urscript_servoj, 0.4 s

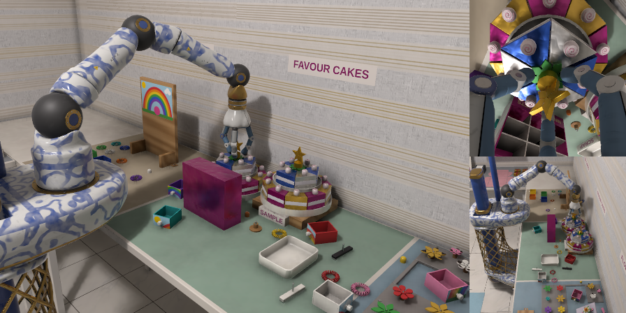R joints -18 54 -43 80 39 62 53, 605 -69 911, -1 0 -100, 10 -99 0, 38, tips 0 -26 146, 23 13 146, -24 14 147. Torso joints 557. Base. Camera -321 -969 1391, 67 65 -36, 70 -71 2
servoj([-0.3208, 0.9431, -0.7501, 1.3951, 0.6751, 1.0736, 0.9192])
rq_move(187)
set_thumb([0.000, -0.026, 0.146])
set_index([0.023, 0.013, 0.146])
set_middle([-0.024, 0.014, 0.147])
set_torso([0.557])
set_base([0.000, 0.000, 0.0000])

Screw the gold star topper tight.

servoj([-0.2060, 0.8743, -0.5427, 1.3944, 0.4873, 1.0115, 0.0823])
set_thumb([0.000, -0.027, 0.147])
set_index([0.023, 0.014, 0.147])
set_middle([-0.023, 0.013, 0.147])
set_torso([0.556])
set_base([0.000, 0.000, 0.0001])
